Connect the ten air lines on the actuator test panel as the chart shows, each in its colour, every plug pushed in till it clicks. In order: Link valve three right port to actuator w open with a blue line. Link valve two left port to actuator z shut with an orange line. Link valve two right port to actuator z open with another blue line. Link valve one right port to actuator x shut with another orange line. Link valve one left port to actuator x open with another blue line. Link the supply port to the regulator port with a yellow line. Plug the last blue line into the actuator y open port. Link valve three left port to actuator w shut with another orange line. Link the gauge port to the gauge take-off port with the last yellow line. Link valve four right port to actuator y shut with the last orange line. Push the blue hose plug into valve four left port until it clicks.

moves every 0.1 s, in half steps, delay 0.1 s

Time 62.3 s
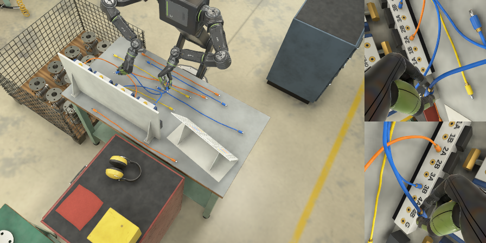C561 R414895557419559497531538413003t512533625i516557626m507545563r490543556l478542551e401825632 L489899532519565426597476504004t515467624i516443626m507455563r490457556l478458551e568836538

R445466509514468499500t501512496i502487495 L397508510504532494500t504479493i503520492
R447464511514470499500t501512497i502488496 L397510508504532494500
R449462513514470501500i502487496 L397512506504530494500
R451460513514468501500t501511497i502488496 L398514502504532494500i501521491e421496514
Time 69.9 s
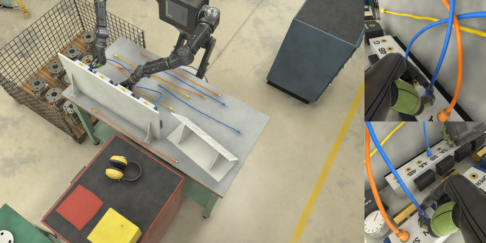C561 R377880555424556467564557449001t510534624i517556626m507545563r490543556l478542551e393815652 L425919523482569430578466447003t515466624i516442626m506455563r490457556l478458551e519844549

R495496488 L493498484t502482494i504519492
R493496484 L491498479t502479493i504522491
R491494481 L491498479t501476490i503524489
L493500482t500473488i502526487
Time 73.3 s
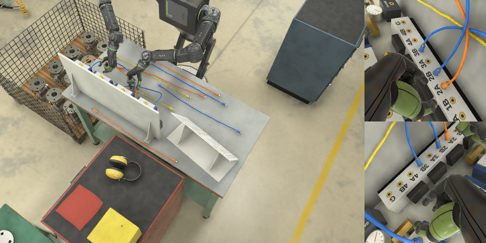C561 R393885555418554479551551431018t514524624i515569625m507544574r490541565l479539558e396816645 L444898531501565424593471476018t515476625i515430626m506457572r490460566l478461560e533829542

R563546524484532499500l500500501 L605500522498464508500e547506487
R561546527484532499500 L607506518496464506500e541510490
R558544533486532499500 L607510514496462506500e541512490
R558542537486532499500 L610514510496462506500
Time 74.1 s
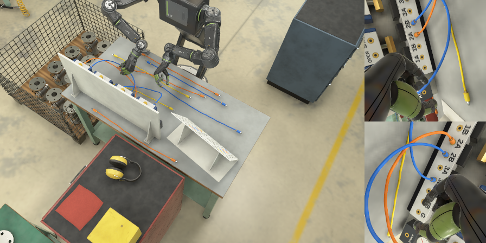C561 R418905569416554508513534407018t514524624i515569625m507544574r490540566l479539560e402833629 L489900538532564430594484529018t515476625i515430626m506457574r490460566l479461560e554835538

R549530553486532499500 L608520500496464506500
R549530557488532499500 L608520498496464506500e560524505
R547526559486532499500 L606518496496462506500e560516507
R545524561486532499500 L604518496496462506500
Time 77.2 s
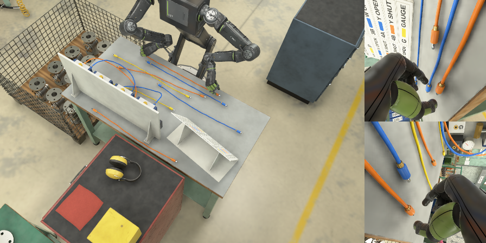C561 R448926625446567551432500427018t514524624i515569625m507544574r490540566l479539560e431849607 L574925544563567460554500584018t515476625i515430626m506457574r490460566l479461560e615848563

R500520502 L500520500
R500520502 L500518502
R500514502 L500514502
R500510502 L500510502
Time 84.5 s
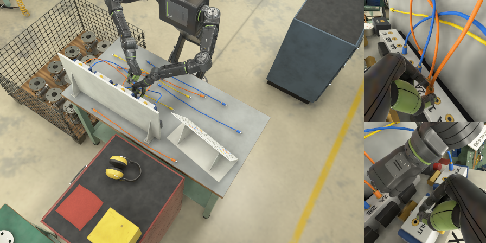C561 R437872522450574454583525451000t515541625i517554626m506543574r490540566l479539559e414808622 L446912517478572434580474445003t518466625i516442626m506455563r490457556l478458551e544843540

Rt500506498i500495498
Rm500500497r500500497
R500500504t500504499i500496499m500500497r500500497l500501498 L502502500502502500500
Rm500500497r500501498
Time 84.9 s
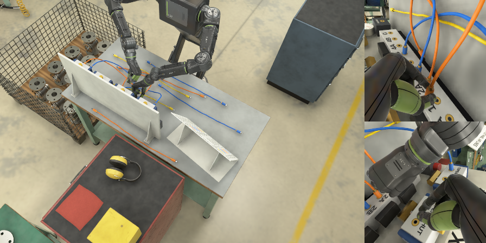C561 R437872523450574454583525451000t515542624i516553626m506544571r490540563l479539557e414808622 L446912517478572434580474445003t517467625i516442626m506455563r490457556l478458551e544843540

R500500502t501504498
hold
hold
hold
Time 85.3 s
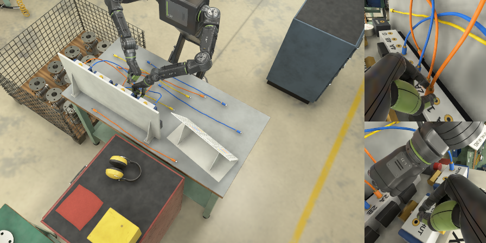C561 R437873522450574454583525451000t515542624i516553626m506544568r490541561l479540555e414809622 L446912517477573435579475444003t517467625i516442626m506455563r490457556l478458551e544843540

Lt499489497
hold
hold
hold
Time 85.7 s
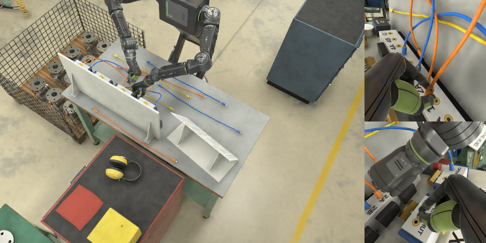C561 R437873522450574454583525451000t515541624i517553626m506544568r490541561l479540555e414809622 L446912517477573435579475444003t516467625i516442626m506455563r490457556l478458551e544843540

Ri501497499
hold
Rt500504499
hold
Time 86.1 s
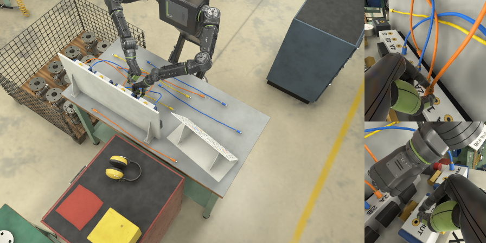C561 R437873522450574454583525451000t515542624i517553626m506544568r490541561l479540555e414809622 L446912517477573435579475444003t515467625i516442626m506455563r490457556l478458551e544843540

hold
hold
hold
L500506498
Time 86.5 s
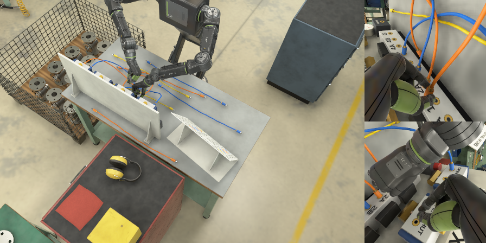C561 R437873522450574454583525451000t515542624i517553626m506544568r490541561l479540555e414809622 L446912517478573435579475444003t515467625i516442626m506455563r490457556l478458551e544843540

L500516494500498500500t501486496i502513496
L501526490498496500500t501486495i502514495
L499528488498494502500
L497522488
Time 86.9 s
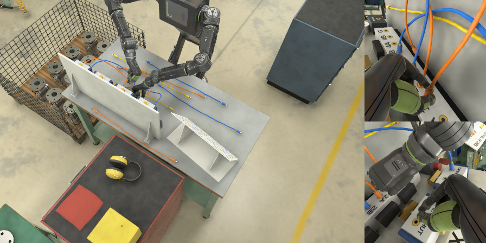C561 R437873522450574454583525451000t515542624i517553626m506544568r490541561l479540555e414809622 L446917515479572434580475446003t515466624i516442626m506455563r490457556l478458551e543845540

L495512490
L495504490
L492498492
L494496492
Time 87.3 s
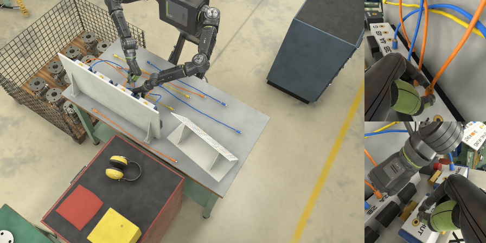C561 R437873522450574454583525451000t515542624i517553626m506544568r490541561l479540555e414809622 L444920511479572434581475447003t515466624i516442626m506455563r490457556l478458551e541848541

L496496494
L498496498
Lt501485495i503515495
Lt501482494i503518494
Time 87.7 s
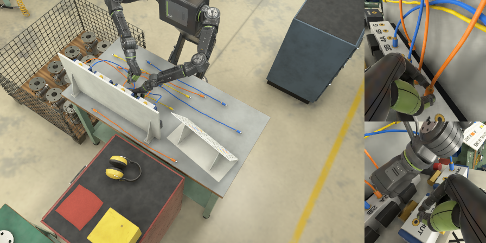C561 R437872523450574454583525451000t515542624i517553626m506544568r490541561l479540555e414809622 L443919511479572434581475447003t516466624i516442626m506455563r490457556l478458551e540848541

Rt500503498 L500498500t501479492i503520492
Lt502477491i504523490
Lt502474490i505526489
Lt503471488i506528487
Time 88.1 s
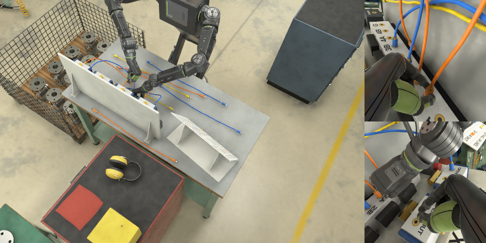C561 R437873523450574454583525451000t515541623i517553626m506544568r490541561l479540555e414809622 L443920510479572434581475447002t516466624i516442626m506455563r490457556l478458551e540848541

L500496498t503469486i506531485
L500498496i506531484
L496498492
L493498486i506532484
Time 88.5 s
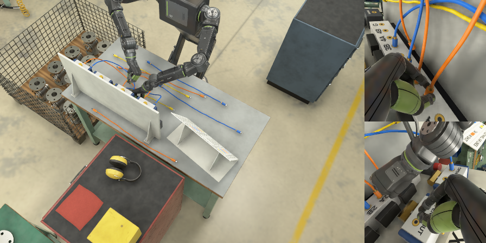C561 R437873523450574454583525451000t515541623i517553626m506544568r490541561l479540555e414809622 L443920510479572434581475447002t516465624i516442626m506455563r490457556l478458551e539848541

L489496483
L487496479
L489496479
L493498486
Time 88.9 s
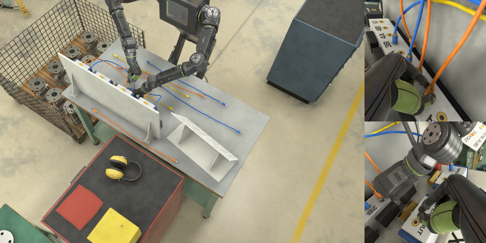C561 R438872523450574454583526451000t515541623i517553626m506544568r490541561l479540555e414809622 L442920508479573435581475447002t517466624i516443626m506455563r490457556l478458551e537849542

Li506532483
hold
Lt501470487i506531484
L499498490t500472488i505529485
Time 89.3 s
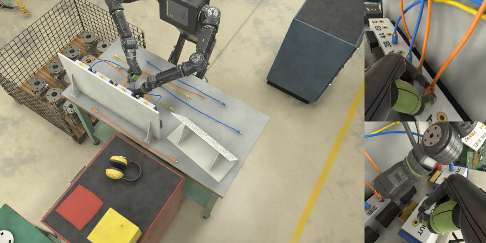C561 R438872523450574454583525451000t515541623i517553626m506544568r490541561l479540555e414809622 L442920508479573435581475446002t518466624i516443626m506455563r490457556l478458551e536849543

L500498494t500473489i505528487
L504498500t500474490i505527488
L506498504t500475490i504526488
L506498504e502492498
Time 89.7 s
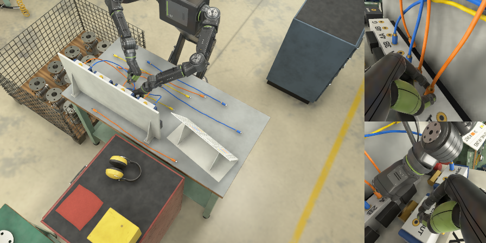C561 R437873522450574454583525451000t515541623i517553626m506544568r490541561l479540555e414809622 L442920508479572434581475447002t517466624i516443626m506455563r490457556l478458551e537849542

Lt502476491i505526488
Lt502477491i504525488
Lt501484495i502518493
Lt501489497i502513496
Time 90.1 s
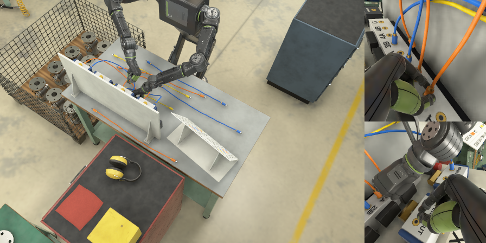C561 R437873522450574454583525451000t515541623i517553626m506544568r490541561l479540555e414808622 L442920508479572434581475447002t516466624i516443626m506455563r490457556l478458551e538848542

R500496506t500501500i500500499m500500501 Lt502489497
R499494510t500492501i499509501m500500504r500500502l500500502
R497496526500500496500t500484501i498517501m500500506r499501503l500498503 Li502514495
R492500544500502492500t500483500i498516500m500500505r499501503
R487516561501502490500t500489500r500500502l500499503 Lt503487496i503516494
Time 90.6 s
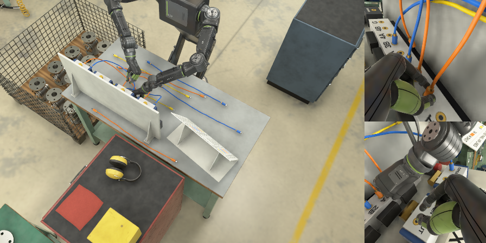C561 R437872525451574454584525451003t515534624i516561626m506543572r490541563l479540557e412808624 L442920508479572434581475447003t516467625i516442627m506455563r490457556l478458551e538848542

R484536573501502488500 Lt503485495i503518493
R482556577501504484500r500499501e457518552 Lt503482494i503520492
R482566575501504482500r500499501 Lt503480493i504522491
R482574569501502484500 Lt504477492i505523490
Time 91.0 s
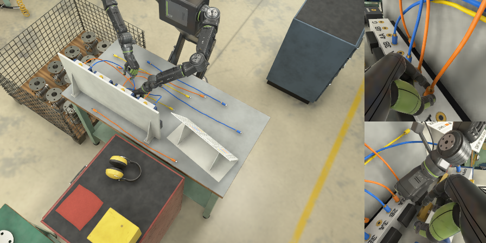C561 R433880539457579455584517449019t515523624i515570626m506543574r490541565l478539559e403809635 L442920508479572434581475447003t516467625i516443626m506455563r490457556l478458551e538848542

R482580563501502484500r500500501 Lt504476491i505525489
R481582555501504484500e466568540
R479584547501504484500t501501500e472574534 Lt504481493i504521491
R478576535501502486500e478568533 Li504520492
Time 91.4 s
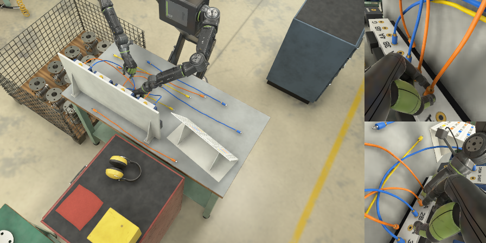C561 R428897552466584457585507447019t515523624i515570626m506543574r490540566l478539560e395820645 L442920508479572434581475447002t516466625i516443626m506455563r490457556l478458551e538848542

R479560525501502490500t500501500e487558523 Lt504479492i504522490
R483540517500502494500e493538514 Lt504477491i503525489
R493520510500500496500e498518506 Li501526488
R498506504e500510498 L504498504i502525489
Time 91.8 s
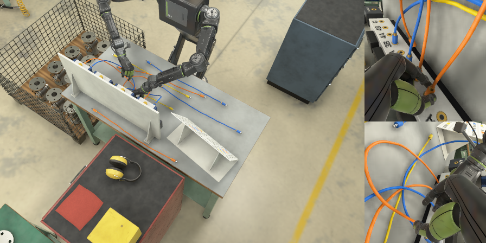C561 R424911558472586458584500446018t515524624i515570626m506543574r490541566l478539560e391832651 L442919508479572434581475447002t517466624i518443626m506455563r490457556l478458551e538848542

Li504524489
Lt504483494i503519493
Lt505481493i504521491
Lt504484495i503518494
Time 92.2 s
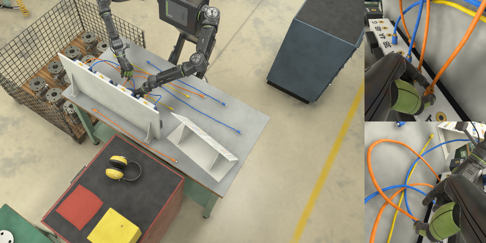C561 R423912558473587458584500446018t515524624i515570626m506543574r490541566l478539560e391833651 L442920508479572434581475447002t516466624i516443626m506455563r490457556l478458551e538848542

Lt504489497i502513496
Lt504486495i503516494
R508496502 Lt504488496i502513495
Lt504486496i503515495
Lt504484495i503517494
Lt504481494i503519492
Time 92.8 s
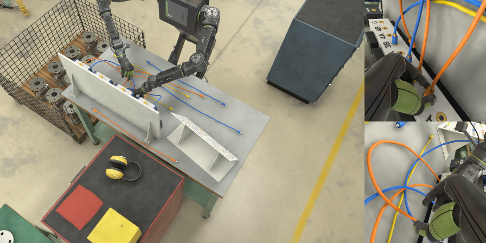C561 R423912558473587458584500446018t515524624i515570626m506543574r490541566l478539560e391832651 L442920508479572434581475447003t517467624i516442626m506455563r490457556l478458551e538848542

Lt504479493i503522491
Rt500502500i500498500 Lt504476491i504525489
R506504506500498500500t500503499i500497499
R507512510500494500500t500501500i500499500
R509522517500490500500t500503500i500498500
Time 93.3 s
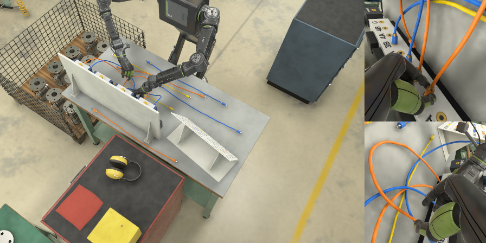C561 R424913559474587458585500447014t515526624i515568625m506543574r490541566l478539560e391833652 L442920508479572434581475447002t517466625i517443626m506455563r490457556l478458551e538847542

R509530519500488500500t501506499i501494499m500500498r500500498l501501498
R507534514500490500500t500500501i499500500m500500501r500499500l501500500
R504530506500492500500m500500501r500500501
R500526498i499504501m500500501r500500501l500500501
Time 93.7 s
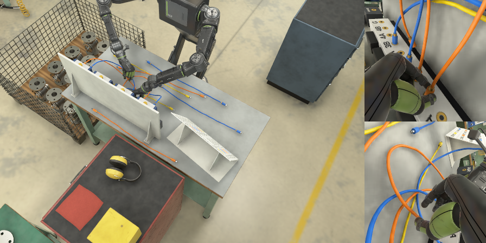C561 R425919561477587456589500454011t515529624i515566625m506543574r490540565l479539559e391838653 L442919508479572434581475447002t517466625i517443626m506455563r490457556l478458551e538847542

R498524492t500499500
R499520490
R500514492
R502506496
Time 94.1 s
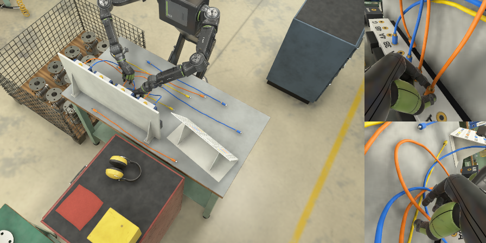C561 R424925560478587456589500455015t515527625i515569626m506543574r490540566l479539560e391844652 L442920508479572434581475447002t517466625i517443626m506455563r490457556l478458551e538848542

R502500500
Lt505477491
Rt500504500i500496500
Rt500506500i500495500
Ri500495500
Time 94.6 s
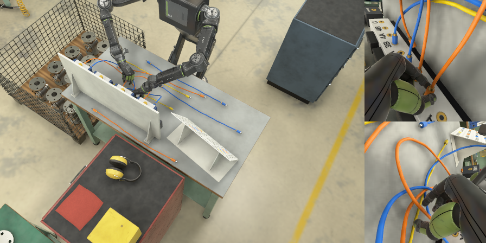C561 R423925559478587456589500455014t515527625i515568626m506543574r490540566l479539560e392845652 L442919508479572434581475447002t518466625i517443626m506455563r490457556l478458551e538847542

Rt500505500i501494500
Rt500505500i501495500
Rt500505500i501494500
Rt500505500i500495500
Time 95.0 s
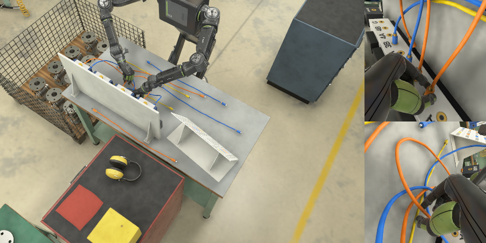C561 R423925559478587455589500455003t515534625i516561626m506543574r490540566l479539560e392845652 L442919508479572434581475447002t518466625i517443626m506455563r490457556l478458551e538847542

Rt500505500i500495500
Rt500505500i501494500
Rt500505500i501494499
Rt500506500i501493499
